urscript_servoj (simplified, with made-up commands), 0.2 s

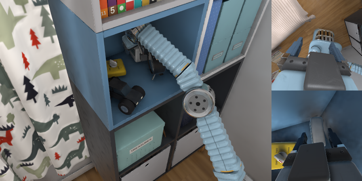R joints 30 25 21 32 -61 89 16, 482 -659 438, 12 -62 -78, -79 -53 30, 74. L joints -21 10 3 68 -20 109 19, 425 202 436, 0 0 -100, 0 -100 0, 94. Torso joints 235. Camera 342 143 979, 12 -70 -70, -98 -17 0
right: servoj([0.5242, 0.4437, 0.3621, 0.5647, -1.0718, 1.5540, 0.2867])
right: rq_move(54)
left: servoj([-0.3646, 0.1685, 0.0585, 1.1931, -0.3484, 1.9090, 0.3277])
left: rq_move(0)
set_torso([0.235])

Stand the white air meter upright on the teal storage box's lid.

right: servoj([0.5334, 0.4437, 0.3649, 0.5835, -1.0585, 1.5571, 0.2730])
left: servoj([-0.3645, 0.1694, 0.0584, 1.1924, -0.3486, 1.9092, 0.3275])
